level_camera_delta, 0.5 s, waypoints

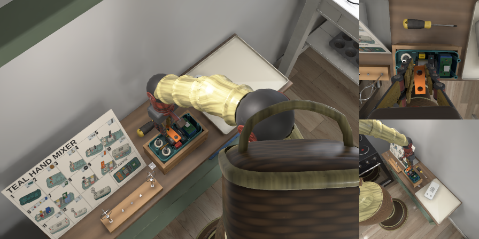R -57 1243 537, 0 100 2, 70 -1 71, 23. Base. Camera 1439, -1 91 41, 100 1 0

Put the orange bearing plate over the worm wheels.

R466525479499508501495 B500500500
